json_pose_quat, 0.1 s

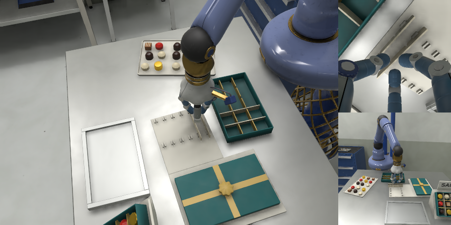R 485 260 960, -1 -1 -100, 94 35 -1, 15, tips 0 -16 147, 13 7 146, -13 8 147. Camera 581 743 1657, -2 -58 -82, -99 12 -6
{"arm": {"position": [0.485, 0.260, 0.960], "rotation": [0.001, -0.568, -0.823, 0.007], "gripper": 0.015, "thumb": [0.000, -0.016, 0.147], "index": [0.013, 0.007, 0.146], "middle": [-0.013, 0.008, 0.147]}}

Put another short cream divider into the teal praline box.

{"arm": {"position": [0.495, 0.261, 0.957], "rotation": [0.000, -0.631, -0.776, 0.001], "gripper": 0.016, "thumb": [0.000, -0.017, 0.146], "middle": [-0.014, 0.008, 0.146]}}
